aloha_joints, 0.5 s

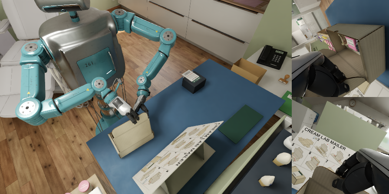R joints 78 30 -87 115 15 -77 101, 528 -32 238, 38 27 -88, 92 -9 37, 0, tips 15 41 123, 22 53 125, 3 52 125. L joints 80 33 -118 107 -26 -33 24, 515 33 126, 93 -10 -35, 17 97 16, 0, tips 16 -37 124, 21 -50 125, 5 -48 125. Torso joints 421. Base. Camera 902 -220 898, -52 36 -77, 62 78 -6
[1.405, 0.577, -2.055, 1.860, -0.448, -0.577, 0.427, 0.00, 0.016, -0.037, 0.124, 0.021, -0.050, 0.125, 0.005, -0.048, 0.125, 1.354, 0.519, -1.526, 2.011, 0.270, -1.343, 1.757, 0.00, 0.015, 0.041, 0.123, 0.022, 0.053, 0.125, 0.003, 0.052, 0.125, 0.421, 0.000, 0.000, 0.000]

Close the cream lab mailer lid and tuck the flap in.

[1.405, 0.575, -2.055, 1.858, -0.447, -0.577, 0.426, 0.00, 0.018, -0.065, 0.111, 0.019, -0.031, 0.116, 0.005, -0.040, 0.121, 1.266, 0.503, -1.671, 2.073, -0.202, -1.436, 1.877, 0.00, 0.018, 0.066, 0.111, 0.020, 0.035, 0.116, 0.005, 0.043, 0.120, 0.421, 0.000, 0.000, 0.000]
